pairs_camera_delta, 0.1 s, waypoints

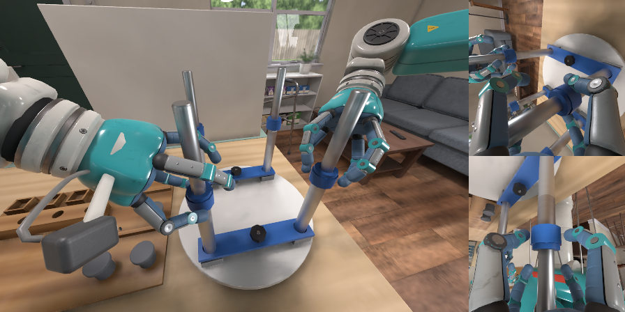R 141 20 239, -43 90 -12, 32 3 -95, 64, tips 0 -39 123, 39 0 123, 0 39 123, -38 0 123. L -37 38 214, 71 37 60, -17 92 -36, 64, tips 0 39 123, 39 0 123, 0 -38 123, -39 0 123. Base. Head -8 36. Camera 1171, 0 -81 -59

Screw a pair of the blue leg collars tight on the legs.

R: position x=+4 y=+1 z=-2 rotation rx=+0.2 ry=-19.3 rz=-13.8 grip=+1 thumb thumb_x=+0 thumb_y=+0 thumb_z=+0 index index_x=+0 index_y=+0 index_z=+0 middle middle_x=+0 middle_y=+0 middle_z=-1 ring ring_x=+0 ring_y=+0 ring_z=+0 | L: position x=-2 y=-4 z=+5 rotation rx=+0.1 ry=-20.8 rz=-15.6 grip=-1 thumb thumb_x=+0 thumb_y=+1 thumb_z=+0 index index_x=+0 index_y=+0 index_z=+0 middle middle_x=+0 middle_y=+0 middle_z=+0 ring ring_x=+0 ring_y=+0 ring_z=+0 | base forward=+0 left=+0 turn_left=-0.1 | head pan=+0.3 tilt=+0.0
